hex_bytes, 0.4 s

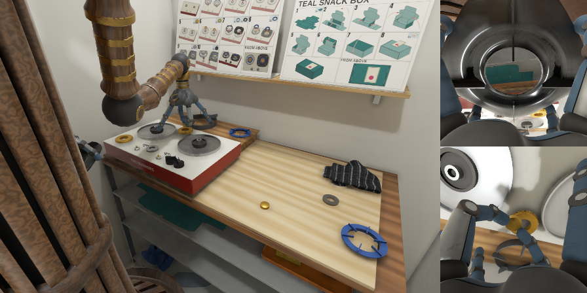R -169 407 997, 0 100 0, -46 0 89, 25, tips 0 -23 162, 132 0 169, 0 22 162, -121 0 175. L -563 418 666, 12 98 13, -99 12 -5, 195, tips 0 126 167, 127 0 167, 0 -127 167, -127 0 167. Base. Camera 1362, -1 47 88, 100 1 0

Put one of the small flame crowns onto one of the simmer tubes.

B87B537FB8007F38D4F29800800800800800800800800800800800800800805800800800800000800800800800800800800800800800800800800800800
